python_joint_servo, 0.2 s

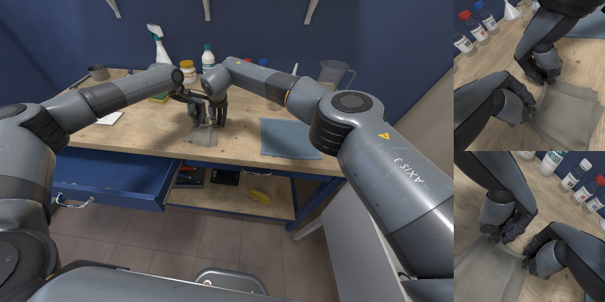R joints 94 11 -84 40 -98 67 -129, 646 132 180, -22 2 -98, 98 1 -22, 0, tips 18 42 122, 24 57 124, 6 58 123, -13 53 121. L joints 68 61 -65 82 102 -62 0, 649 205 178, -31 -9 -95, -79 58 20, 0, tips 17 -44 122, 25 -58 125, 6 -57 124, -13 -52 121. Torso joints 622. Camera 127 11 627, 65 9 -76, 14 -99 0
right.servo_j([1.632, 0.199, -1.464, 0.703, -1.711, 1.163, -2.255])
right.gripper.move(0.000)
right.move_thumb(0.018, 0.042, 0.122)
right.move_index(0.024, 0.057, 0.124)
right.move_middle(0.006, 0.058, 0.123)
right.move_ring(-0.013, 0.053, 0.121)
left.servo_j([1.181, 1.064, -1.130, 1.431, 1.773, -1.082, 0.008])
left.gripper.move(0.000)
left.move_thumb(0.017, -0.044, 0.122)
left.move_index(0.025, -0.058, 0.125)
left.move_middle(0.006, -0.057, 0.124)
left.move_ring(-0.013, -0.052, 0.121)
torso.move(0.622)

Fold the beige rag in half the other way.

right.servo_j([1.633, 0.201, -1.465, 0.707, -1.713, 1.163, -2.252])
right.move_thumb(0.018, 0.043, 0.121)
right.move_index(0.024, 0.055, 0.123)
right.move_middle(0.006, 0.059, 0.123)
right.move_ring(-0.013, 0.057, 0.121)
left.servo_j([1.180, 1.066, -1.130, 1.434, 1.772, -1.080, 0.010])
left.move_thumb(0.018, -0.050, 0.119)
left.move_index(0.023, -0.051, 0.122)
left.move_middle(0.006, -0.055, 0.123)
